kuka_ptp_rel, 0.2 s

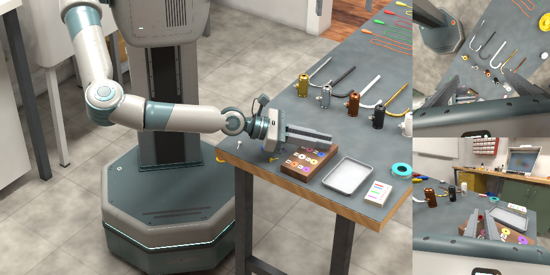R joints 69 -4 -92 77 -139 8 31, 598 396 41, 20 95 -23, 97 -22 -4, 17. L joints 20 121 0 119 126 -93 25, 343 491 299, 0 0 -100, 0 100 0, 128. Torso joints 586. Camera 1994 -62 1171, -79 8 -61, 12 99 -3

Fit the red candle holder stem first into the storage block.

R: PTP_REL {A1 0.78, A2 0.38, A3 0.57, A4 1.30, A5 0.42, A6 1.14, A7 0.25}
R: GRIP(23.8)
